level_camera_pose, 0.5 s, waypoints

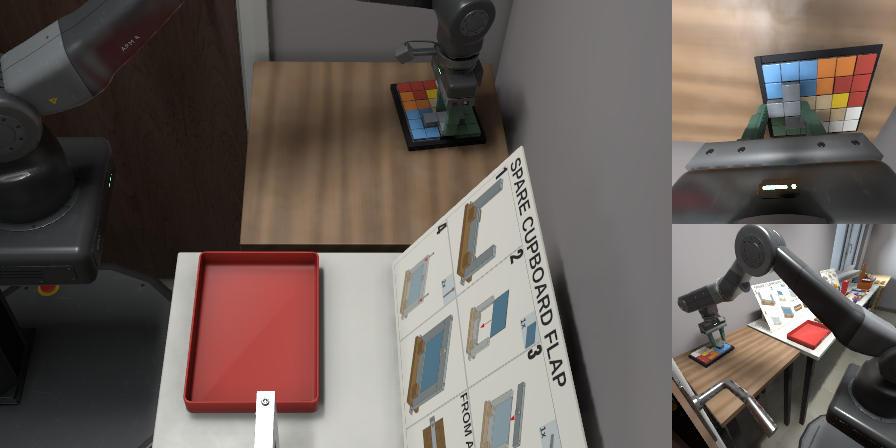R 210 990 1034, 0 100 0, -16 0 99, 47. Base. Camera 1033, 2 78 63, 100 -2 0
R552747509500600500484500599047 B500500500

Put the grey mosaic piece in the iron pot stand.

R552750509500600500484500599037
